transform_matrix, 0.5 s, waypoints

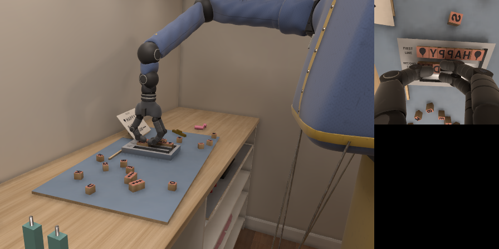R 706 -188 49, 0 1 -100, -100 8 0, 10, tips 0 -17 159, 15 16 160, -15 16 160. Base. Camera 328 868 455, 19 -94 -28, -98 -21 5
matrix: -0.082 -0.997 0.004 0.706 -0.997 0.082 0.011 -0.188 -0.011 -0.003 -1.000 0.049; gripper: 0.010; thumb: 0.000 -0.017 0.159; index: 0.015 0.016 0.160; middle: -0.015 0.016 0.160
base: 0.000 0.000 0.000

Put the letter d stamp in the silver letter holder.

matrix: -0.082 -0.997 0.005 0.707 -0.997 0.082 0.010 -0.188 -0.011 -0.004 -1.000 0.049; gripper: 0.019; thumb: 0.000 -0.021 0.159; index: 0.015 0.020 0.160; middle: -0.015 0.020 0.161
